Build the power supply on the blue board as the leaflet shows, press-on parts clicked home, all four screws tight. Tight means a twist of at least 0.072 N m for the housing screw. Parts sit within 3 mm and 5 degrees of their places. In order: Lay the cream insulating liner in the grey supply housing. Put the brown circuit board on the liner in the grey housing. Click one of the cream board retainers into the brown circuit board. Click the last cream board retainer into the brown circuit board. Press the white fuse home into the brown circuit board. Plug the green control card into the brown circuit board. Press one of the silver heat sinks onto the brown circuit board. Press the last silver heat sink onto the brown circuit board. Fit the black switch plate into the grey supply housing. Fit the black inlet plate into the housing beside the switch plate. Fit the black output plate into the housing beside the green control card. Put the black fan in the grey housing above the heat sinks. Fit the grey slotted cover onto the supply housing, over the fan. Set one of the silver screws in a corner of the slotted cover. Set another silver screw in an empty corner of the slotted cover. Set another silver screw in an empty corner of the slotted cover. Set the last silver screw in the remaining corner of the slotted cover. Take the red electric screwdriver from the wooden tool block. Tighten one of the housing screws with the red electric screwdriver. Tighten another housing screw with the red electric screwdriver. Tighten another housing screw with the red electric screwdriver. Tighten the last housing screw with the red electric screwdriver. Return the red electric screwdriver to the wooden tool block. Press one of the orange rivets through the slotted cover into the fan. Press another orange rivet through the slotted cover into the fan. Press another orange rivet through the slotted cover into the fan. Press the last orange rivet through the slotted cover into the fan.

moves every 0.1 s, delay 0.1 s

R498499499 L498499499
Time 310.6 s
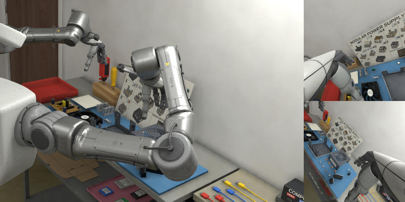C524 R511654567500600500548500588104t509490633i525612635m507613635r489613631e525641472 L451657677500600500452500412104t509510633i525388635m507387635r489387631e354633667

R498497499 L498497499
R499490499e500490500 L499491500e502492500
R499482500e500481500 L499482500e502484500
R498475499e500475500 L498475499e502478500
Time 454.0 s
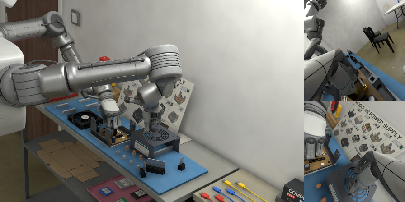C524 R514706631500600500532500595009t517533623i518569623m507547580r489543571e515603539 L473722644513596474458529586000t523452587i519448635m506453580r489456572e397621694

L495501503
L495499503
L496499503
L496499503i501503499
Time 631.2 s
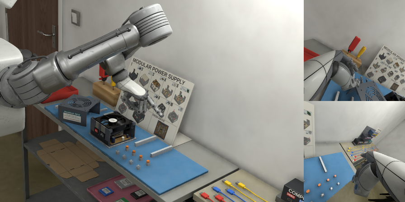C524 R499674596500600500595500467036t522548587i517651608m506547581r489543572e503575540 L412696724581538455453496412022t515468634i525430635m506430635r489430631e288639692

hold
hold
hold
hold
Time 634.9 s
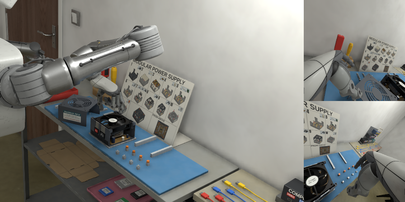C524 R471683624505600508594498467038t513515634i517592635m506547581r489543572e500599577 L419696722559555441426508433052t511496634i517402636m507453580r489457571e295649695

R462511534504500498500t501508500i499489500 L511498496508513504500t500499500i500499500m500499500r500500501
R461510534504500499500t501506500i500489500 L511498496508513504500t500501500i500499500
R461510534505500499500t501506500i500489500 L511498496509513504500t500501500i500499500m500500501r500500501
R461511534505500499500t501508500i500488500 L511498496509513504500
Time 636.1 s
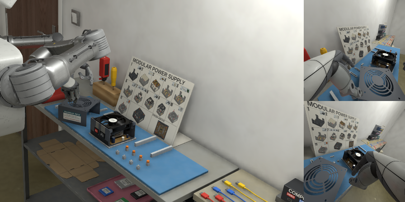C524 R426698670513597522593495464000t517538634i517562635m506547580r489543572e453617618 L431697718515583447401511489050t511494634i517404636m507453580r489457572e321653704

R499520501m500500501 L512499494509514504500
R502510499 L514500494510515504500
R501501498501500500500e501506499 L512500495510515504500e530494506
L510502494508513504500
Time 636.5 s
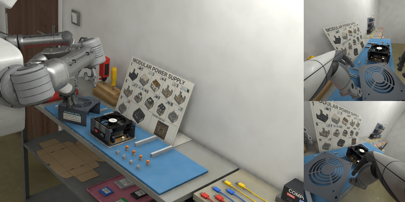C524 R424706673513596524594496465001t516538634i517563636m506547580r489543572e451625619 L435697717500590457401505511050t511494634i517404636m507453580r489457572e332652706

L507504496507509503500
R500499499 L505507496505506502500
L502510497503504501500
L501515498
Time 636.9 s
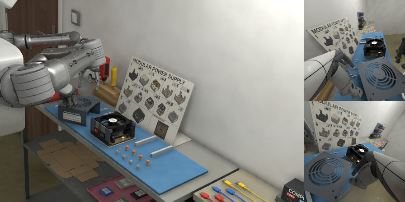C524 R424706673513596524594496465001t516538634i517563636m506547581r489543572e451626619 L438700716491594466403500526050t511494634i517404636m507453580r489457572e339651707

L501514499
L500507498
L500501498
hold
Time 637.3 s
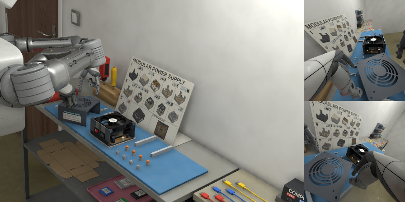C524 R424706673513596524594496465001t516538634i517563636m506547581r489543572e451626619 L439705716490594467404499527050t511494634i517404636m507453580r489457572e340654706

hold
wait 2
R502499498
R503499498
hold
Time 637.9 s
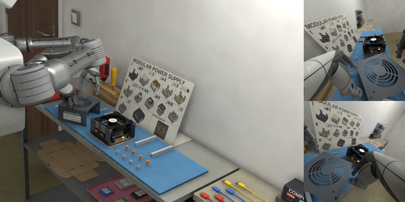C524 R424706673513596524594496465001t516538634i517563636m506547581r489543572e451626619 L439705716490594467404499527050t511494634i517404636m507453580r489457572e340654706

hold
hold
R499505500 L499506498
R499511501501500500500 L499513498
R499513500 L500515498
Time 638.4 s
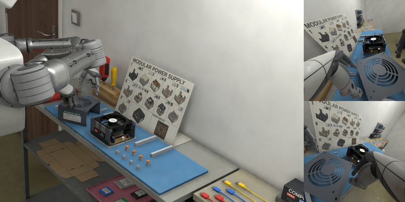C524 R424707673513596524594496465001t516538634i517563636m506547581r489543572e451626619 L438707716490594467404499527050t511494634i517404636m507453580r489457572e340654706

R500512499 L500512499
R500512499 L500511498
R500511499 L500511497
R501506500 L499507496
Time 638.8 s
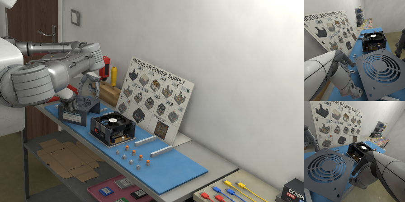C524 R424713673513596525594496465001t516538634i517563636m506547581r489543572e450630619 L439713716490594467404499527050t511494634i517404636m507453580r489457572e341657705

R501501502 L498502495
R501499503e500506499 L499498494
R501499503e502509498 L499498493
R502499503e501509499 L498498494
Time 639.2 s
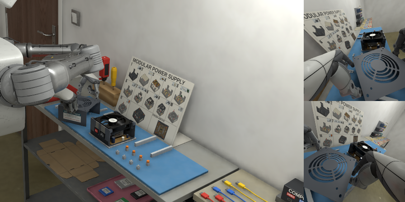C524 R425714675513596525594496465001t516538634i517563636m506547581r489543572e449632619 L438714714490594468404499527050t511494634i516404636m507453580r489457572e340658705

R502499504t500501500e500507499 L498499494t500497500i500502500r500500499
R502499504 L499499493t500493500i501506500m500500497r500500497
R502499503501500500500i500500499 Lt500492500
Lt501491500i502506500m500500496r500500497
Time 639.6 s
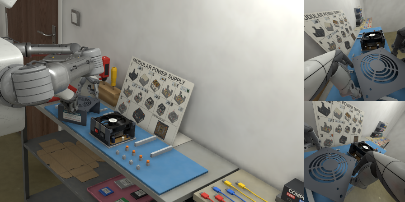C524 R425714675513596524594496465001t516538634i517563636m506547581r489543572e450634618 L438714714490594468404499528050t511495634i515405635m507453579r489457570e339658705

Lt500492500i502504500m500500497r500500497
Lt500495500i502502500m500500497r500500497
R502494503 L499496493m500500497r500499498
R502489503 L499490493t500496500i502501500m500500499r500499500
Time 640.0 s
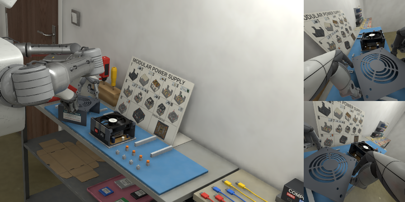C524 R425714675512596524594496466001t516538635i517563635m506548581r489543572e450634618 L438714714490594468404499528050t511495634i514406635m507453575r489457566e339658705

R502484502 L499485493t500497500i502500500m500500501
R502482502i500500501 L500484493m500500503r500500502
R502480502 L500482493r500500502
R502481503 L500482494i502500501m500500502r500501502
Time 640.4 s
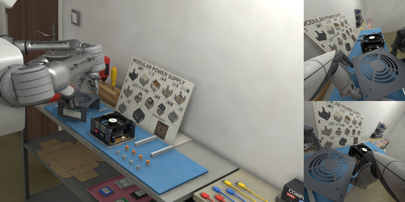C524 R425708675512596524594496466001t516538635i517563636m506547581r489543572e451631618 L438708714490594469404499528050t511496633i514406635m507453576r489456567e339656705

R502487503 L499488494m500500502r500500502
L499495493
R502497502t500502499 Lt500498500i502499500r500500501
Lm500500501
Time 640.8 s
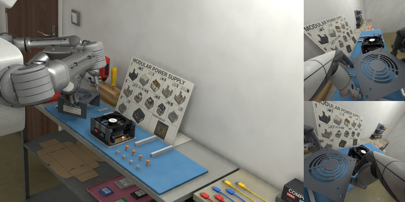C524 R425705675512596524594496466001t516538635i517563636m506547581r489543572e452628618 L438704714490594469404499528050t511496633i514405635m507453578r489456569e338654706

R502496502i500500499 L500498493
R502486502 L500488493r500500501
R502475502e500482500 L500476493e499488503
R502468502e498471500 L500470493499499500500
R503469501t500503499i500498499m500500499r500500499e498468499 L500470493499498500500
